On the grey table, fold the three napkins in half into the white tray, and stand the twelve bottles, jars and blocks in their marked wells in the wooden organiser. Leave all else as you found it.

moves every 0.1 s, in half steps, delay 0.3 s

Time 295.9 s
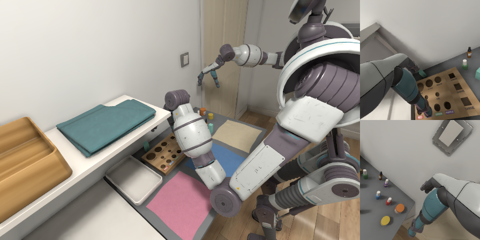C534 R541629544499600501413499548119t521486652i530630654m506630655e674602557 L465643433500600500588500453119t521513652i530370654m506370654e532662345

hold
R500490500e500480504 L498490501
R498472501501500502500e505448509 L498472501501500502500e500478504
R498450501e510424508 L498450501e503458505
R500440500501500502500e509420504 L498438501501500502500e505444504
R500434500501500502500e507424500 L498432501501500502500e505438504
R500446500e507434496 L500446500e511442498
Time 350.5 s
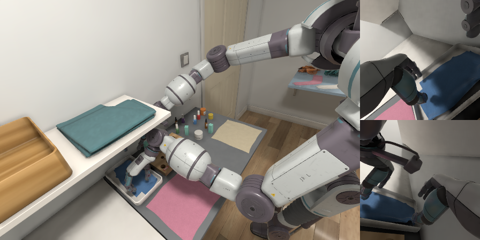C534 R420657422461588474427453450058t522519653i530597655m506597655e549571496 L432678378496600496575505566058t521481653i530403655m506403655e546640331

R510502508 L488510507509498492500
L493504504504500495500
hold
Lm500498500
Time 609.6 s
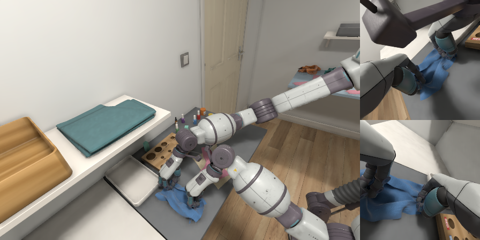C534 R471686379499600500414499449000t522553649i530571652m506570651e597629440 L501683355499600499586502551000t521443650i534435653m505434653e608667299

Rt501505499i499494499m500499501
Rt500500501i500497500m500501502
Rt501502500i500496499m500500501
R500500500t502514495i500489496m500495498
Rt504527488i499481492m501490496
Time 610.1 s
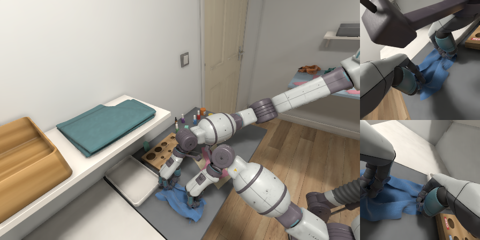C534 R471686379499600500414499449000t522552650i530570653m506570653e597629440 L501683355499600499586502551000t521443650i534435653m505434653e608667299

Rt504529486i499478490m501490495
Rt504529486
Rm500491496
Rt505528486
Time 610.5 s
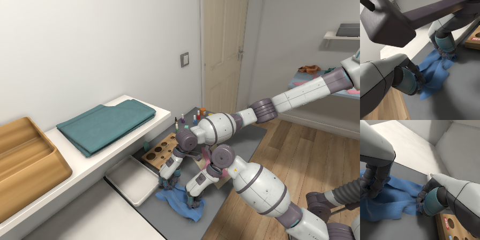C534 R471686379499600500414499449000t522553651i531570654m506567653e597629440 L501683355499600499586502551000t521443650i534435653m505434653e608667299

Rt505528486i495482492
hold
Rm501490496
Rt505529486i494483492
hold
R500496500i496481491 L500498500
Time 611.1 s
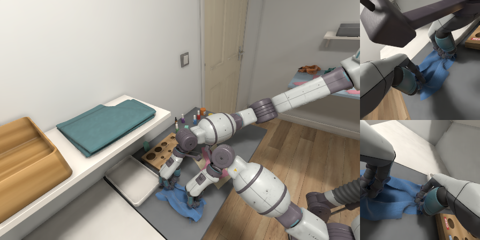C534 R471686379499600500414499449000t521554650i535564653m505567653e597629440 L501683355499600499586502551000t521443650i534435653m505434653e608667299

R500490500498500501500t508529486i500479490m502489495 L500496500
R498482501 L500490500499500503500
R500478500498500504500 L500486500
R500474500499500506500m501488494 L502484499498500504500
